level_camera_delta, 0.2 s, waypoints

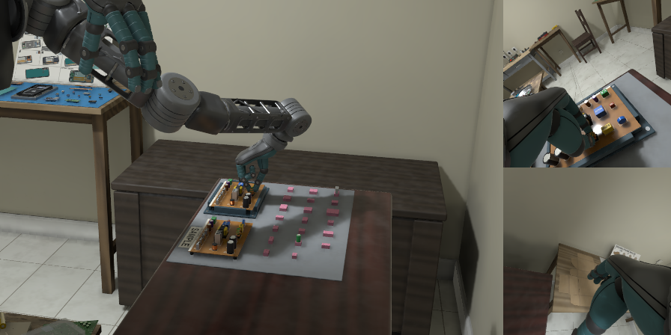R -157 176 815, 0 100 0, 78 0 -62, 96, tips 15 -12 123, 21 106 124, 4 106 125, -13 107 122. L 16 648 1648, 4 100 2, 99 -4 -15, 0, tips 14 -39 123, 16 -55 125, 6 -45 63, -10 -43 56. Base. Camera 682, 1 34 94, 100 -2 0

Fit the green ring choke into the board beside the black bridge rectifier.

R498500499500500500500t500500500 L497504497499500500501t500501500i500500500m500500500r500500500 B500500500
